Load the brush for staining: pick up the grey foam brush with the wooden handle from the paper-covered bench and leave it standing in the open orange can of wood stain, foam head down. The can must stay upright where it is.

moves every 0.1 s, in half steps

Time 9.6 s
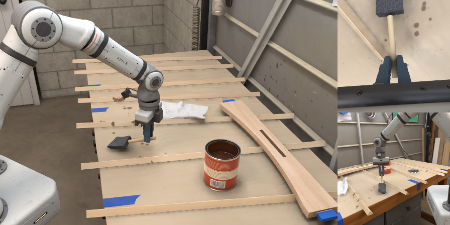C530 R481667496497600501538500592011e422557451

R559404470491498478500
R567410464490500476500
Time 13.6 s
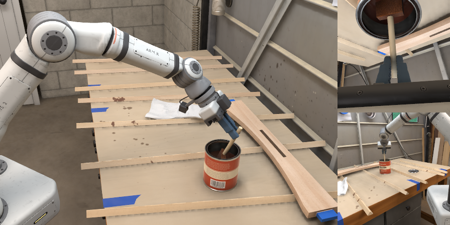C530 R548643461561576477536499593010e433561441

R511544495505498515500
R507536496505500511500
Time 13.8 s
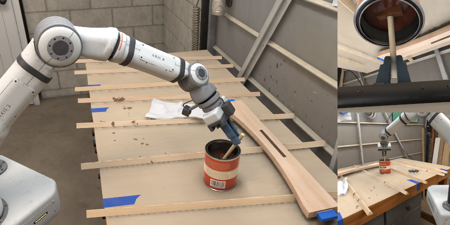C530 R549648460557579479535499594010e436564440

R502528499
R500520500502500504500
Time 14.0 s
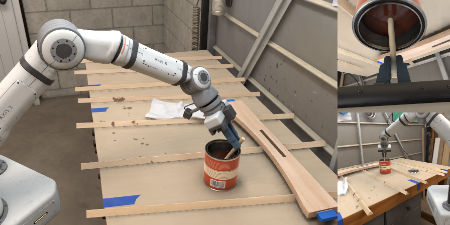C530 R550650460556581480535499594010e437565440

hold
R500502500
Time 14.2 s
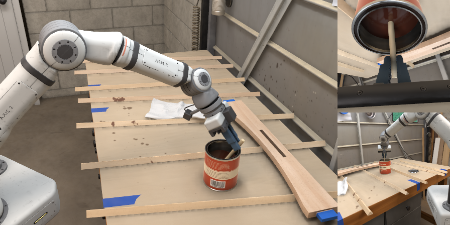C530 R550651460555581480535499594010e438566440

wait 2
R500500500500500500530
hold
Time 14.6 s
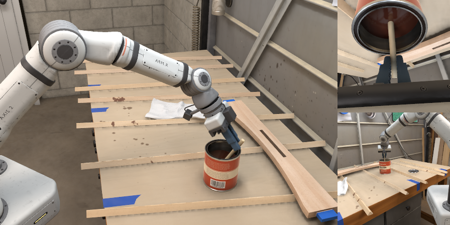C530 R550651460555581480535499594010e438566440

hold
hold
